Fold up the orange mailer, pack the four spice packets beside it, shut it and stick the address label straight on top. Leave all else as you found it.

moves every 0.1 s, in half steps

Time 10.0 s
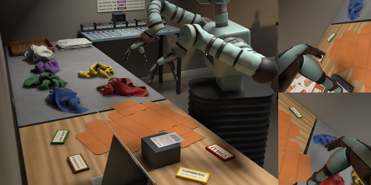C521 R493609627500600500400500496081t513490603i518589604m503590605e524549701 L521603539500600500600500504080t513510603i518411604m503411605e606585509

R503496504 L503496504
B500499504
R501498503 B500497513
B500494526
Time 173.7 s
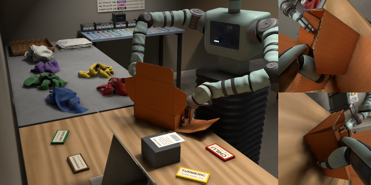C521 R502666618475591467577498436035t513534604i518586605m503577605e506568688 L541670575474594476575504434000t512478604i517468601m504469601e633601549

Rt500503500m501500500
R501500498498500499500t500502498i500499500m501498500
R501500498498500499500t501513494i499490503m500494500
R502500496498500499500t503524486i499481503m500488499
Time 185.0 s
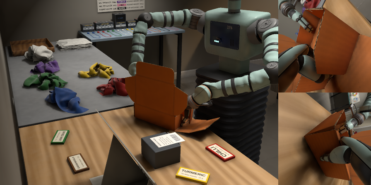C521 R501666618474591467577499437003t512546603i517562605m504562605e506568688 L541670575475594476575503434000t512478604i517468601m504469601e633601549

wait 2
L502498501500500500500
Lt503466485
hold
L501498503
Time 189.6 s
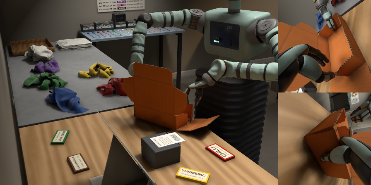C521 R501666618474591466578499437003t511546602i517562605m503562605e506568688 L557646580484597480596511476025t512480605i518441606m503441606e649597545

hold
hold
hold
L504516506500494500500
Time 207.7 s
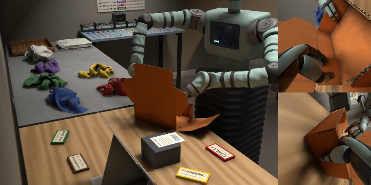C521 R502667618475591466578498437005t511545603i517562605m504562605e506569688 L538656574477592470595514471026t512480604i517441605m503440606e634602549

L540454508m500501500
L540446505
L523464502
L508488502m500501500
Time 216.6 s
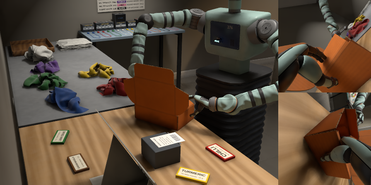C521 R502667618475591466578498437005t511545603i517562605m504563605e506569688 L550653577432571519558568456055t512494604i517426606m503427606e659609550

L476514522473490483500
L482516516470490479500i501500500
L488518512469490481500i501501500
L493520510469490481500
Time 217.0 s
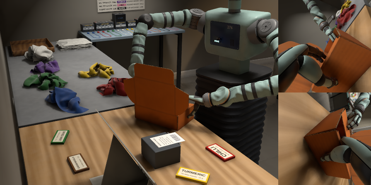C521 R502667618475591466578498437005t511545603i517562605m504563605e506569688 L547657579441581497570548447055t512494604i518426606m503427606e653605548

L494520508471492482500
L498512504481496489500
L500504500i501502500
L500500500
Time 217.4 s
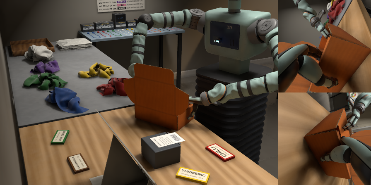C521 R502667618475591466578498437005t511545603i517562605m504563605e506569688 L547660580447584486574538444055t512494604i518426606m503427606e649602547

hold
Lt500497500i500499500m500503500
L497500501t500494500m500505500
L497502501m500505500
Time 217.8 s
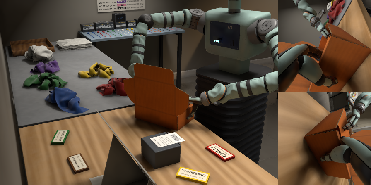C521 R502667618475591466578498437005t511545603i517562605m504563605e506569688 L547660580447584486574538444052t512492604i518425605m503429606e648602547

L498504499t500495500m500502500
L498504499t500496500i500499500m501500500
L498504499t500501500m500501500
L499504497t501496500i499503500m500503499
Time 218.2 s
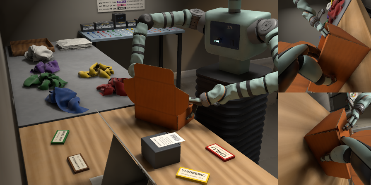C521 R502667618475591466578498437005t511545603i517562605m504563605e506569688 L546661579447584486574538444049t512488604i518424606m503430606e648603547

L499504497501498498500t501494500i499505500m500504499
L501502498499498497500
L503502499497500496500t500494499m500504500
L504502497i500503500
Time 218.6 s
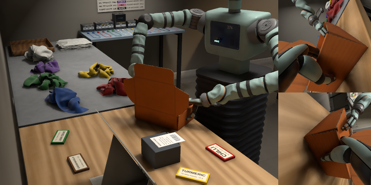C521 R502667618475591466578498437005t511545603i517562605m504563605e506569688 L547662579449584485575536444042t512485604i517427605m503432605e648602547

L504502497499500497500i500504500m500504500
L504502497497500496500t501496500m500505500
L504504497497500496500i500504500m500506499
L504508497496500494500t501497500i500504500
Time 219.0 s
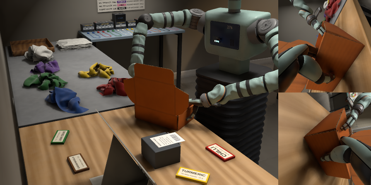C521 R502667618475591466578498437004t511545603i517562605m504563605e506569688 L547663578450585484576533444038t512482604i517429605m503433605e647601546

L504510497496500494500t501497500i500504500m500506499
L503508499496500494500t501495499i500504499
L503508499496500494500t500494499i500505499m500506499
L501508498494500493500t500494499i500505500m500506500
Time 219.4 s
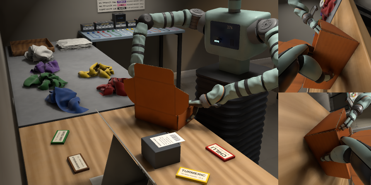C521 R502667618475591466578498437005t511545603i517562605m504563605e506569688 L548665578454587481577528443028t513477603i517435605m503437605e645599546

L500508500494500493500t500494499i500505500m501506500
L502508501495500491500t501493499i500505500m501506500
L502508501495500491500t501492498i500506499m500507498
L500506500494500493500t502492498i500505499m500507498
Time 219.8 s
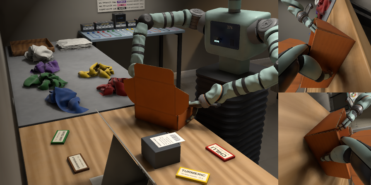C521 R502667618475591466578498437005t511545603i517562605m504563605e506569688 L549667577459588477578521441021t512473603i517439605m503440605e641596545

Li500505499m500507498
L500504500499500497500
hold
hold
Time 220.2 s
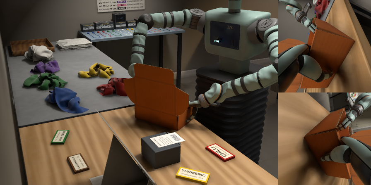C521 R502667618475591466578498437005t511545603i517562605m504563605e506569688 L549667577460589476579519441020t513473603i517439605m503440605e640595545

L502500501t502489497i500507499m500508499
L502498501499500497500t503485495i500509498m501509498
L501498498t503484495i500510498m501510498
L501496498t503483494i500511498m501511497
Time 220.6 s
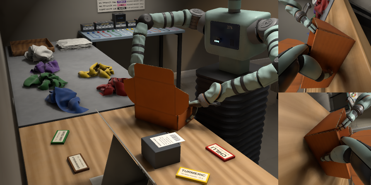C521 R502667618475591466578498437004t511545603i517562605m504563605e506569688 L549666577461589476579518441019t513472603i517440605m504440605e640594545

L502496501t503482493i500512497
L502496501499498497500t502482493i500513497m500512496
Lt502480492m500512496
Rt504514493i500496499m500492497
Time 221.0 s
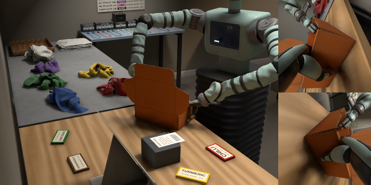C521 R502667618475591466578498437004t511546603i517563605m504563605e506569688 L549666577462589475579517441019t514472603i518440605m504441605e639593545

L501498498500500500500t503478491i499514496m500513496
hold
Lt503477489i499515495m500513495
Lt503476489i500516495m501514495
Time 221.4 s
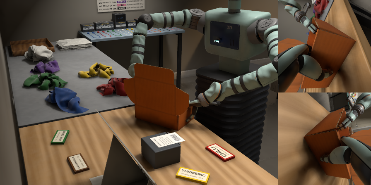C521 R502667617475591466578498437005t511545603i517563605m504563605e506569688 L549666577462589475579517441018t514472603i517441605m503441605e639593545

Lt503475488
hold
Lt503474487i499517495m500515495
Lt503473486i499518494m500515494
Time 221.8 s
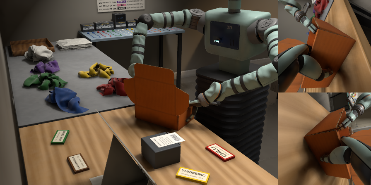C521 R502667617475591466578498437005t511545603i517563605m504563605e506569688 L549666577462589475579517441017t514471603i518441605m504441605e639593545

hold
Lt504472485i500518494
Lt504470484i499518494m500516495
hold
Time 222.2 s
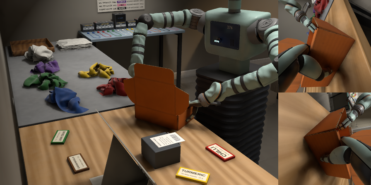C521 R502667617475591466578498437005t511545603i517562605m504563604e506569688 L549666577462589475579517441008t514469602i517448603m503448604e639593545

L498496504t504470483
Lt504471484i500512496m501511496
Lm501511495
L496496505503500504500
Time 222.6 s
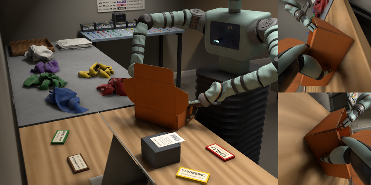C521 R502667618475591466578498437005t511545603i517562605m504562604e506569688 L549666577462589475579517441003t513467602i516451603m504450604e639593545

L498496504506500507500t504471483
L498496504507500510500
L498496504507500510500
L498496504507500510500
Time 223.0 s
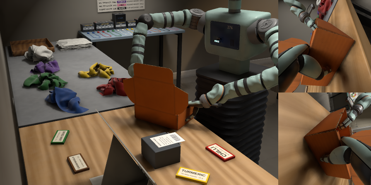C521 R502667618475591466578498437005t511545603i517562605m504562604e506569688 L549666577457588479578524442004t513467602i516451603m504449604e643596545

L498496504507500510500
L498494504505500509500
L498494504506502507500
L498494504504502506500
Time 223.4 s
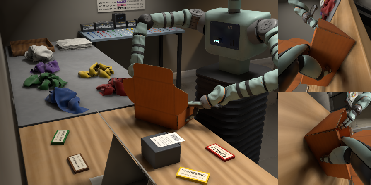C521 R501667618475591466578498437005t511545603i517562605m504562604e506569688 L549666577454587481577529444004t512467603i516451603m504450604e646600546

hold
hold
Lt506470483m500512494
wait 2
L500500504502502501500t505473485i501509496m501511494
L498506504498502499500t504479490i501504498m501509496
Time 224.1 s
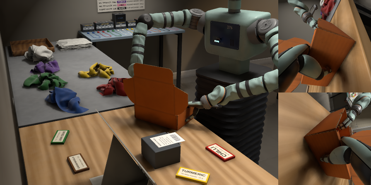C521 R501667618475591466578498437005t511545603i517562605m504562604e506569688 L549666577455587481578528444004t512467603i517451603m502450604e646600546

L497510505496502498500t504483493i501501500m501507497
L497510505495502496500t503487495i500499500
L497514505498502495500t503489496i500498500m501506497
L496516505498500495500t504491497i500498500
